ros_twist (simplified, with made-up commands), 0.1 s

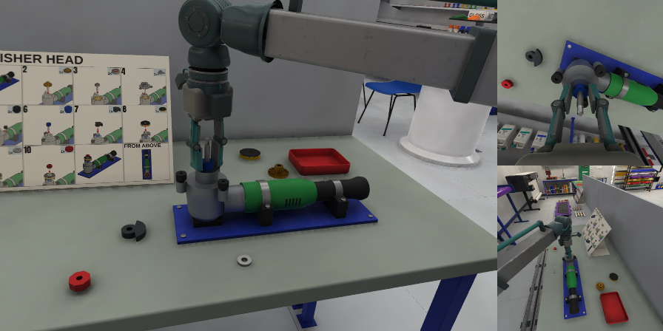R 762 -562 138, 0 0 -100, -92 -39 0, 29. Base. Camera 846 -4 403, -25 -86 -44, -97 25 7

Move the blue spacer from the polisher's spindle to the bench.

twist: {linear: {x: 0.000, y: 0.000, z: 0.000}, angular: {x: 0.00, y: 0.00, z: 0.00}}
gripper: {position: 0.020}
cmd_vel: {linear: {x: 0.000, y: 0.000}, angular: {z: 0.00}}
